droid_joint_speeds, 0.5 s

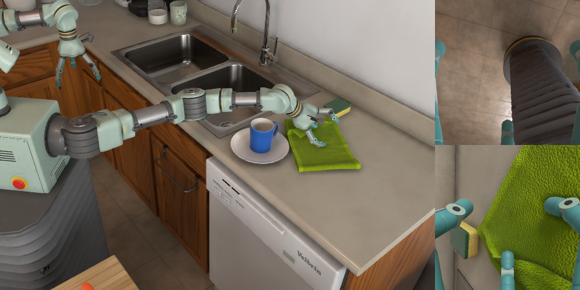R joints 84 43 82 47 107 57 -34, 395 -933 41, 27 -72 -64, -11 64 -76, 89, tips 0 -52 147, 48 27 146, -44 26 147. L joints 112 9 -91 82 -108 117 -56, 489 -13 130, 0 0 -100, 0 -100 0, 142, tips 0 82 147, 71 -41 147, -71 -41 147. Torso joints 285. Camera -858 -703 936, 78 9 -62, 12 -99 1

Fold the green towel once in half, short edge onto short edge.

[0.01, 0.02, -0.04, -0.08, -0.06, -0.02, 0.12, 0.21, 0.000, -0.011, 0.000, 0.013, 0.010, -0.003, -0.010, 0.006, 0.000, 0.00, 0.00, 0.00, 0.00, 0.00, 0.00, 0.00, 0.00, 0.000, 0.000, 0.000, 0.000, 0.000, 0.000, 0.000, 0.000, 0.000, 0.000]
